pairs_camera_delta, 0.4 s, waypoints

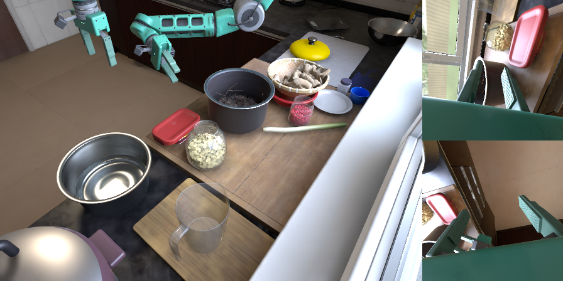R -354 -273 871, 0 70 71, -78 -45 44, 104. L -117 -215 910, 52 80 -29, -25 47 85, 38. Base. Camera 1487, 0 -70 -71

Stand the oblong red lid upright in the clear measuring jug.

R: position x=+0 y=+0 z=+0 | L: position x=-3 y=+88 z=+87 rotation rx=-15.7 ry=+12.6 rz=-7.2 | base forward=+0 left=+0 turn_left=+0.0
